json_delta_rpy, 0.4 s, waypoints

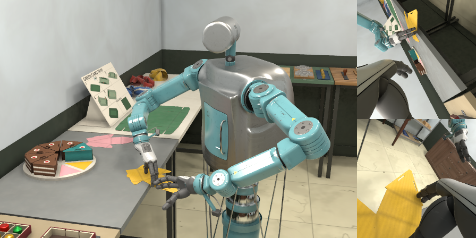R 397 -55 812, 0 1 -100, 2 100 1, 96, tips 15 -11 122, 21 106 124, 4 106 125. L 486 292 914, 92 -20 -34, 21 98 0, 96, tips 15 28 114, 21 -121 115, 4 -121 116. Base. Camera 924 1499 1598, -37 -88 -31, -92 39 0

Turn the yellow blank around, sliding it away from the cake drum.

{"right": {"position": {"x": -35.8, "y": -3.0, "z": -2.4}, "rotation": {"roll": -0.9, "pitch": 0.2, "yaw": 16.7}, "grip": 0.88, "thumb": {"thumb_x": 0.3, "thumb_y": 3.8, "thumb_z": 0.7}, "index": {"index_x": -0.5, "index_y": 0.8, "index_z": -0.1}, "middle": {"middle_x": 0.7, "middle_y": -4.2, "middle_z": 0.7}}, "left": {"position": {"x": 0.3, "y": -0.1, "z": -0.2}, "thumb": {"thumb_x": -0.7, "thumb_y": 0.1, "thumb_z": 0.2}, "index": {"index_x": -0.1, "index_y": -0.1, "index_z": -0.1}, "middle": {"middle_x": 0.0, "middle_y": 0.4, "middle_z": 0.1}}, "base": {"forward": -0.1, "left": -0.1, "turn_left": 0.0}}
